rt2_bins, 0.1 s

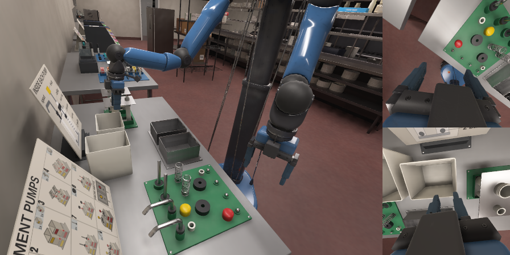R 607 -401 193, 11 -5 -99, -41 -91 0, 34. L 601 279 221, 0 0 -100, 0 -100 0, 94. Base. Camera 1070 318 589, -72 -46 -52, -59 81 9

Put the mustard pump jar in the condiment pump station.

0 133 117 122 128 126 123 163 128 128 128 128 128 128 0 128 128 128
